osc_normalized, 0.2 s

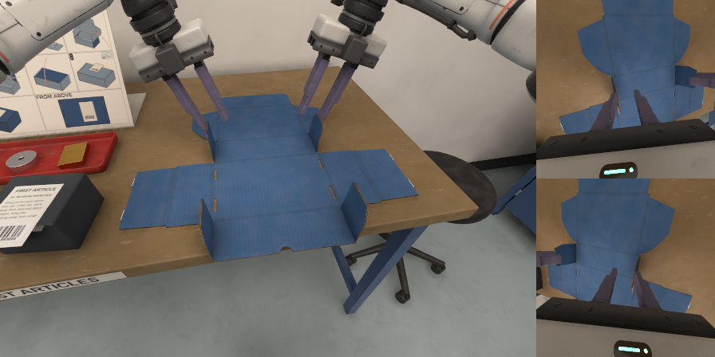R 615 -157 94, -1 31 -95, 3 -95 -31, 40. L 607 61 94, 2 -31 -95, 4 -95 31, 40. Base. Head -6 46. Camera 148 -8 374, 69 -7 -72, -10 -99 0

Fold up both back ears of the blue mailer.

[-0.008, 0.214, -0.072, 0.098, 0.001, -0.004, 0.37, 0.009, -0.219, -0.071, -0.099, -0.003, 0.001, 0.37, 0.000, 0.000, 0.000, 0.000, 0.000]
